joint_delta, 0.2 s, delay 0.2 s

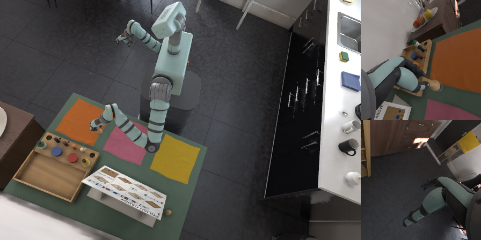R joints 10 13 2 131 65 -139 62, 378 -252 921, -16 0 -99, 99 0 -16, 81, tips 13 -10 103, 18 89 104, 3 90 105. L joints -8 46 11 136 62 -117 92, 338 410 943, 0 0 -100, -82 -58 0, 10, tips 13 -27 104, 17 -48 105, 4 -50 105. Torso joints 297. Base. Camera -2 858 2214, -9 -44 -89, -97 -18 19

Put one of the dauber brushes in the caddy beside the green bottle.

R500500500501501499501500 L659535464350539503454490t502483494i499511496m500507497 B500500500
